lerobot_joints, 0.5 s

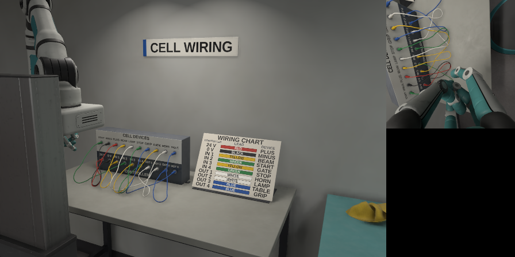R joints -61 36 135 105 -32 -161, 337 238 255, 44 -25 -86, -31 86 -41, 21, tips 0 28 98, 13 -4 146, -7 -11 122, -8 11 147, -26 -8 109. Torso joints 953. Base. Camera -722 -874 643, 89 42 -20, 43 -90 1
{"j1.pos": -61.0, "j2.pos": 35.6, "j3.pos": 135.1, "j4.pos": 105.5, "j5.pos": -32.0, "j6.pos": -161.3, "grip.pos": 13, "thumb_x.pos": 0.0, "thumb_y.pos": 28.3, "thumb_z.pos": 98.4, "index_x.pos": 13.1, "index_y.pos": -4.3, "index_z.pos": 146.4, "middle_x.pos": -7.3, "middle_y.pos": -11.1, "middle_z.pos": 121.5, "ring_x.pos": -8.2, "ring_y.pos": 11.4, "ring_z.pos": 146.6, "little_x.pos": -25.6, "little_y.pos": -8.3, "little_z.pos": 108.5, "t1.pos": 953.3, "forward.pos": 0.0, "left.pos": 0.0, "turn_left.pos": 0.0}

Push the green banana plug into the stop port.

{"j1.pos": -65.5, "j2.pos": 34.6, "j3.pos": 135.7, "j4.pos": 111.1, "j5.pos": -32.3, "j6.pos": -162.0, "grip.pos": 14, "thumb_x.pos": 0.0, "thumb_y.pos": 27.6, "thumb_z.pos": 99.9, "index_x.pos": 13.0, "index_y.pos": -4.1, "index_z.pos": 146.3, "middle_x.pos": -9.3, "middle_y.pos": -13.1, "middle_z.pos": 118.3, "ring_x.pos": -8.5, "ring_y.pos": 11.9, "ring_z.pos": 146.5, "little_x.pos": -25.7, "little_y.pos": -8.3, "little_z.pos": 108.5, "t1.pos": 953.3, "forward.pos": 0.0, "left.pos": 0.0, "turn_left.pos": 0.0}
